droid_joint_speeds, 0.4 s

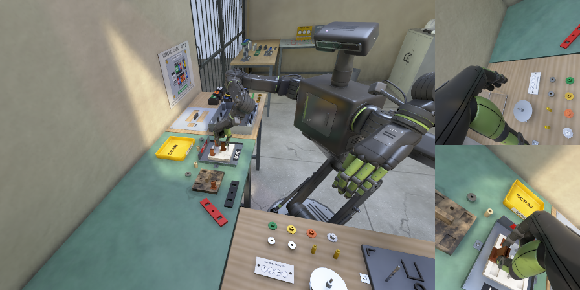R joints 100 37 -95 116 64 -102 112, 474 -161 981, 1 1 -100, 80 -60 0, 4, tips 15 33 124, 16 60 125, 6 44 64, -9 41 57, -21 40 52. L joints 105 85 -53 120 96 -104 35, 336 372 1172, 0 0 -100, -100 0 0, 96, tips 15 12 123, 21 -106 124, 4 -106 125, -13 -107 122, -28 -104 102. Torso joints 384. Base. Camera 739 587 1537, -25 -78 -58, -93 36 -8

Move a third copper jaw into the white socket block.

[0.03, 0.69, -0.03, 0.63, -0.06, 0.01, -0.07, 1.00, 0.000, 0.000, 0.000, 0.000, 0.000, 0.000, 0.000, 0.003, -0.002, -0.002, 0.002, -0.002, -0.001, 0.003, -0.004, 0.00, 0.00, 0.00, -0.01, 0.00, 0.00, 0.00, 0.00, 0.000, 0.000, 0.000, 0.000, 0.000, 0.000, 0.000, 0.000, 0.000, 0.000, 0.000, 0.000, 0.000, 0.000, 0.000, -0.001, 0.000, 0.000, 0.000]
